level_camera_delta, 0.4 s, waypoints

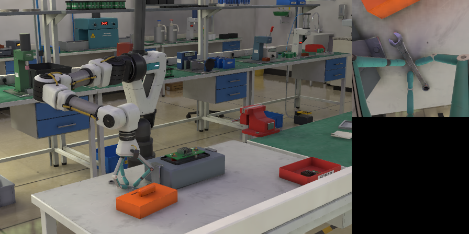R -177 689 1696, 0 100 0, -100 0 5, 28, tips 0 -20 168, 17 10 168, -18 10 168. Base. Camera 671, 0 23 97, 100 1 0

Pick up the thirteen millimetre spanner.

R500503500500500500491t500505500i495498500m505498500 B500500500
